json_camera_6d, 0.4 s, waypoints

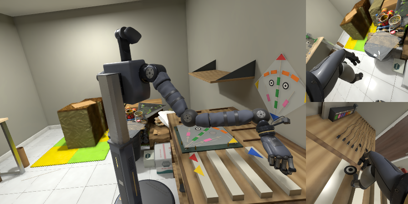R 511 274 616, 12 97 22, 0 22 -97, 19, tips 17 23 107, 17 70 108, 7 44 74, -10 40 66, -21 39 60. L -242 -61 1657, 11 96 27, 76 10 -65, 33, tips 15 -23 125, 24 -71 126, 6 -71 125, -10 -40 66, -21 -39 59. Base. Camera 1427, -11 -96 -27
{"right": {"position": [0.511, 0.274, 0.616], "rotation": [0.993, -0.115, -0.023, 0.003, 0.224, -0.974], "gripper": 0.019, "thumb": [0.017, 0.023, 0.107], "index": [0.017, 0.070, 0.108], "middle": [0.007, 0.044, 0.074], "ring": [-0.010, 0.040, 0.066], "little": [-0.021, 0.039, 0.060]}, "left": {"position": [-0.242, -0.061, 1.657], "rotation": [0.643, -0.279, 0.713, 0.757, 0.095, -0.646], "gripper": 0.033, "thumb": [0.015, -0.023, 0.125], "index": [0.024, -0.071, 0.126], "middle": [0.006, -0.071, 0.125], "ring": [-0.010, -0.040, 0.066], "little": [-0.021, -0.039, 0.059]}, "base": [0.000, 0.000, 0.000]}

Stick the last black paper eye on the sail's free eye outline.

{"right": {"position": [0.511, 0.273, 0.620], "rotation": [0.993, -0.112, -0.021, 0.005, 0.226, -0.974], "gripper": 0.017, "thumb": [0.017, 0.026, 0.107], "index": [0.017, 0.067, 0.108], "middle": [0.007, 0.044, 0.074], "ring": [-0.010, 0.040, 0.066], "little": [-0.021, 0.039, 0.060]}, "left": {"position": [-0.242, -0.061, 1.657], "rotation": [0.643, -0.279, 0.713, 0.757, 0.095, -0.646], "gripper": 0.033, "thumb": [0.015, -0.023, 0.125], "index": [0.024, -0.070, 0.126], "middle": [0.006, -0.070, 0.125], "ring": [-0.010, -0.040, 0.066], "little": [-0.021, -0.039, 0.059]}, "base": [0.000, 0.000, 0.000]}
